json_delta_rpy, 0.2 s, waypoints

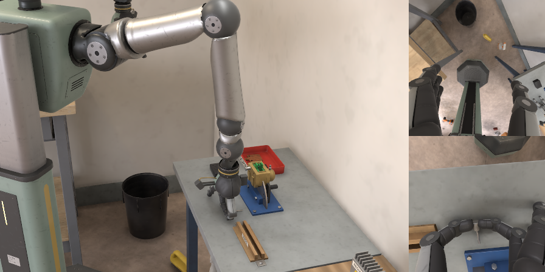R 102 -590 -1, 3 3 -100, 78 63 4, 5, tips 0 -14 127, 23 99 132, 0 9 129, -23 99 132. L 484 -33 317, 0 0 -100, 0 -100 0, 126, tips 0 76 145, 23 -74 147, 0 -74 147, -23 -74 147. Base. Camera -1090 -1027 912, 82 35 -46, 40 -92 1

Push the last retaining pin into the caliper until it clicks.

{"right": {"position": {"x": -0.1, "y": 0.0, "z": 3.9}, "rotation": {"roll": 0.0, "pitch": -0.1, "yaw": 0.0}, "grip": 0.00, "thumb": {"thumb_x": 0.0, "thumb_y": 11.0, "thumb_z": -6.0}, "index": {"index_x": 0.0, "index_y": -6.0, "index_z": 5.0}, "middle": {"middle_x": 0.0, "middle_y": -16.1, "middle_z": -10.0}, "ring": {"ring_x": 0.0, "ring_y": -6.0, "ring_z": 5.0}}, "left": {"position": {"x": 0.0, "y": 0.2, "z": 0.1}}, "base": {"forward": 0.1, "left": -0.2, "turn_left": 0.0}}
